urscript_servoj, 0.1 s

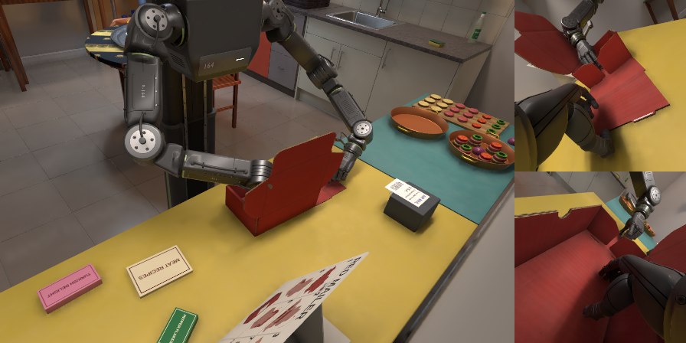R joints 37 30 -64 87 73 -55 -49, 442 -39 15, 0 -1 -100, 4 100 -1, 59, tips 12 7 105, 17 80 105, 3 78 104, -10 81 102, -23 81 89. L joints 25 45 -45 74 109 -57 -90, 458 220 5, 4 -25 -97, -15 95 -26, 26, tips 12 -12 91, 13 -65 92, 5 -36 62, -8 -34 55, -18 -33 50. Torso joints 806. Base. Camera 915 -619 718, -56 57 -61, 66 74 8
servoj([0.6470, 0.5203, -1.1202, 1.5110, 1.2759, -0.9647, -0.8525]) # right
rq_move(67) # right
set_thumb([0.012, 0.007, 0.105]) # right
set_index([0.017, 0.080, 0.105]) # right
set_middle([0.003, 0.078, 0.104]) # right
set_ring([-0.010, 0.081, 0.102]) # right
set_little([-0.023, 0.081, 0.089]) # right
servoj([0.4342, 0.7920, -0.7925, 1.2874, 1.9110, -0.9991, -1.5751]) # left
rq_move(173) # left
set_thumb([0.012, -0.012, 0.091]) # left
set_index([0.013, -0.065, 0.092]) # left
set_middle([0.005, -0.036, 0.062]) # left
set_ring([-0.008, -0.034, 0.055]) # left
set_little([-0.018, -0.033, 0.050]) # left
set_torso([0.806])
set_base([0.000, 0.000, 0.0000])

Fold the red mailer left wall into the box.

servoj([0.6324, 0.5180, -1.1177, 1.4793, 1.2975, -0.9479, -0.8965]) # right
rq_move(38) # right
set_thumb([0.013, -0.001, 0.105]) # right
set_index([0.017, 0.079, 0.106]) # right
set_middle([0.003, 0.080, 0.105]) # right
set_little([-0.023, 0.082, 0.089]) # right
servoj([0.3878, 0.7382, -0.6938, 1.1711, 2.0773, -1.0979, -1.7662]) # left
rq_move(221) # left
set_thumb([0.014, -0.016, 0.091]) # left
set_index([0.014, -0.064, 0.092]) # left
set_ring([-0.008, -0.033, 0.056]) # left
set_torso([0.805])
